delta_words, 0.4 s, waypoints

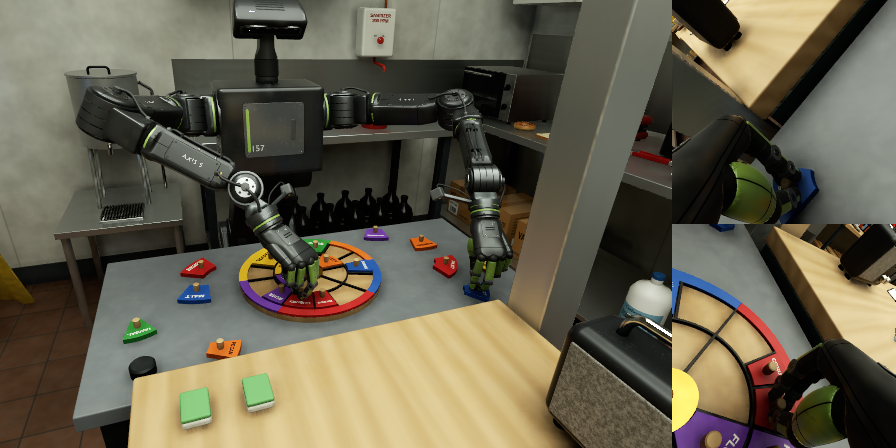R -56 484 706, 5 100 -5, 85 -7 -52, 3, tips 15 37 124, 24 56 125, 6 53 126, -10 43 56, -22 42 51. L 314 496 764, 0 100 -4, 0 4 100, 4, tips 14 -34 124, 23 -51 126, 7 -55 125, -10 -40 59, -21 -40 53. Base. Camera 522, 1 43 90, 100 -3 0

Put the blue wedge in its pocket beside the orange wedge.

R up 3 away 1 tipaway 0 open 10t500493500i500507500m500509500r500500501l501499500 L left 16 up 31 away 2 close 4t502491498i500500499m500504498r500499499l500499499 B500500500
